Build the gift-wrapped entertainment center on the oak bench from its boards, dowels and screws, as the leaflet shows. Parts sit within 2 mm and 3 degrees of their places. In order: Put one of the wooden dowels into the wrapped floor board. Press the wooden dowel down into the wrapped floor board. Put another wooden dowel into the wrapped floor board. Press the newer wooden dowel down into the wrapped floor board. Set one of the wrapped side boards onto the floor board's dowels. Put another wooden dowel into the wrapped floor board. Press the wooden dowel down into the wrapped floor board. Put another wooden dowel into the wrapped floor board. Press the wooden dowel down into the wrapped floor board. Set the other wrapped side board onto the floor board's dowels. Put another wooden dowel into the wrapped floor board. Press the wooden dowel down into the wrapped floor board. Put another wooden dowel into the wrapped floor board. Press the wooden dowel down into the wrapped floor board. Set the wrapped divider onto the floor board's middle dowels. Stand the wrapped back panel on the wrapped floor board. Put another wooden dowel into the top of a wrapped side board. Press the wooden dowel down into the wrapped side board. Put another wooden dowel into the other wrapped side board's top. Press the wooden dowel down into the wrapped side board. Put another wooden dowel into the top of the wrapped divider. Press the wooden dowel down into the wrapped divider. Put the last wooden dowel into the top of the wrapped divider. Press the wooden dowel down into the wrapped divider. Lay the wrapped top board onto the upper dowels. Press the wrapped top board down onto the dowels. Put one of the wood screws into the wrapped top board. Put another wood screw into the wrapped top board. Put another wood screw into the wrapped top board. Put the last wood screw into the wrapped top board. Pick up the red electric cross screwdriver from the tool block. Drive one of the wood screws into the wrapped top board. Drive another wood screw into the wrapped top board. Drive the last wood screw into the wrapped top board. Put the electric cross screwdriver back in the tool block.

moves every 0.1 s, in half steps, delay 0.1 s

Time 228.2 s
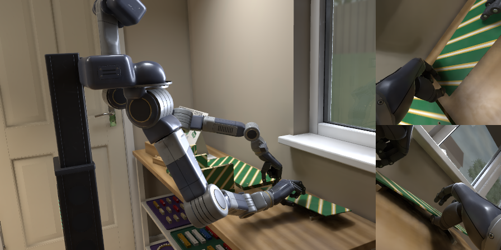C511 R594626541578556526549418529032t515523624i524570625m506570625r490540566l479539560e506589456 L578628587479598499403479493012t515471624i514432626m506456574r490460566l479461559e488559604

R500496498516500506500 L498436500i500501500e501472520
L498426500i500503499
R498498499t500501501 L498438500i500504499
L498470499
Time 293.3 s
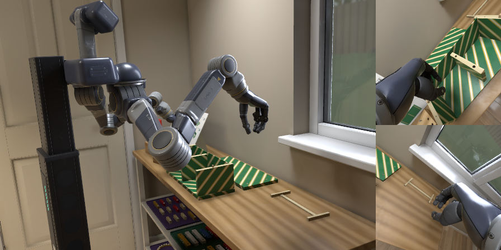C511 R549554518500600500592500540014t515532625i523561626m506561626r490540566l478539560e485552463 L485592648501600500400501494006t515469625i515438625m506457574r490460566l478461559e390571670

L449510588
L449512586
L450516586
L451520588
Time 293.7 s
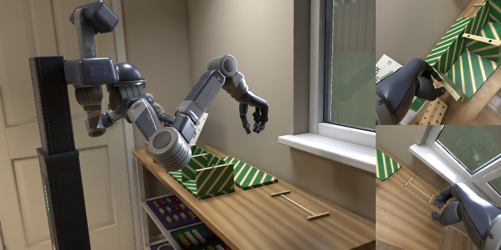C511 R549554518500600500592500540014t515532625i523561626m506561626r490540566l478539560e485552463 L474594667501600500400501494006t515469625i515438625m506457574r490460566l478461559e375572668

L453524587e463494492
L455528587
L454534585
L458538584
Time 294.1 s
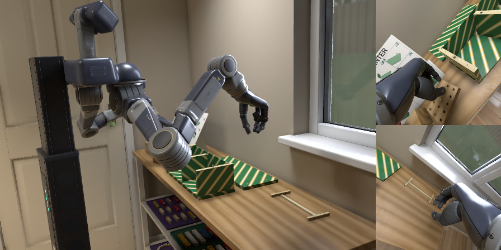C511 R549554518500600500592500540014t515532625i523561626m506561626r490540566l478539560e485552463 L464600686500600500400500494006t515469625i515438625m506457574r490460566l478461559e367571665

L462546581
L465552578e501496504
L470560573
L474562566502500501500
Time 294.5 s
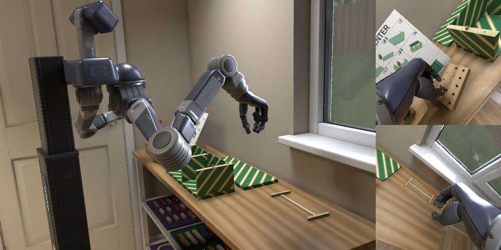C511 R549554519500600500592500540014t515532625i523561626m506561626r490540566l478539560e485552463 L456610705501600499400500494006t515469625i515438625m506457574r490460566l478461559e366571665

L485546539
L495524512
L498508500
hold
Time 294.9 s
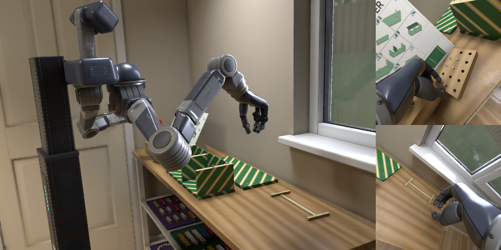C511 R549554519500600500592500540014t515532625i523561626m506561626r490540566l478539560e485552463 L452620714500600500400500494006t515469625i515438625m506457574r490460566l478461559e368572665

hold
hold
L500516498
L500530498
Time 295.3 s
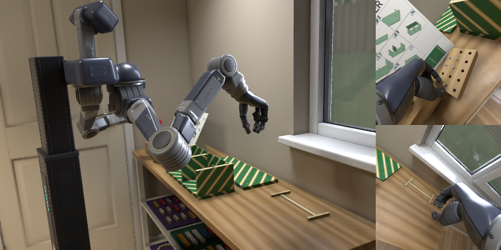C511 R549554519500600500592500540014t515532625i523561626m506561626r490540566l478539560e485552463 L452620714500600500400500494006t515469625i515438625m506457574r490460566l478461559e368572665

L500526498
L500514498
L498506499
hold
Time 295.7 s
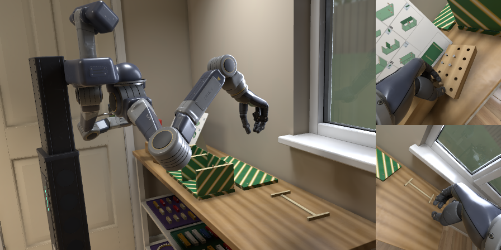C511 R549554519500600500592500540014t515532625i523561626m506561626r490540566l478539560e485552463 L453625714500600500400500494006t515469625i515438625m506457574r490460566l478461559e369574664

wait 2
Lt500494500i501505500
hold
Lt500494499i501505500
Lt500493499i500505500
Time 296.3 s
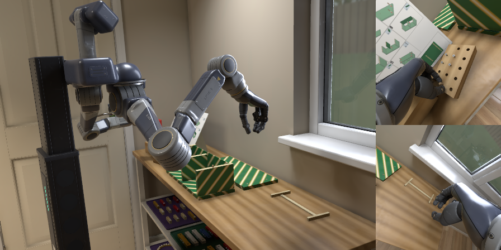C511 R549554518500600500592500540014t515532625i523561626m506561626r490540566l478539560e485552463 L452625714500600500400500494000t515465625i516442625m506457574r490460566l478461559e369574663

Li500505500
Lt500497499i500503499
L498502500t501492497i501506497m500500498r500500498l501499499
Lt502488495i502510495m500500497r500500497l501499497
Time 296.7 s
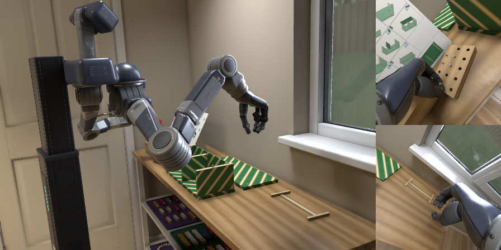C511 R549554518500600500592500540014t515532625i523561626m506561626r490540566l478539560e485552463 L452625714500600500400500494000t515463625i516444626m506457574r490460566l478461559e369574663

L498502500498500500500t502489496m500500497
Li502511496m500500497r500500497l501500498
L498500499t501490497m500500497r500500497l500500498
Lm500500497l500500498
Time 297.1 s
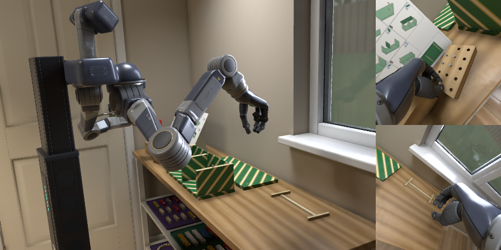C511 R549554518500600500592500540014t515532625i523561626m506561626r490540566l478539560e485552463 L453625714500600500400500494000t515462624i516444625m506457571r490460562l479460556e370574664

Lm500500497r500500497l500500498
L498496499
L498488499m500500497r500499497l500499498
L498478500
